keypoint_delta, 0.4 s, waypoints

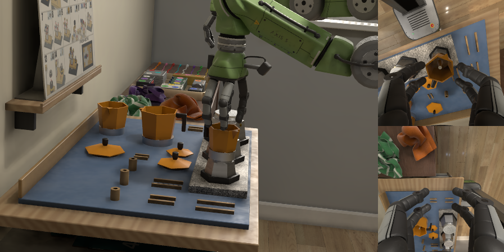R 121 246 1875, 0 100 -1, 100 0 -9, 45, tips 19 -30 147, 18 31 146, -18 30 147, -18 -30 146. L 102 332 1293, 0 100 0, -46 0 -89, 62, tips 18 39 146, 18 -39 147, -18 -39 146, -18 39 146. Base. Camera 1329, 2 26 96, 100 -8 0

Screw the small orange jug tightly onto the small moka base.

R500500500i500500500m500500500r500500500 L500501500578500497421500504t500500500i500500500m500499500r500500500 B500500500
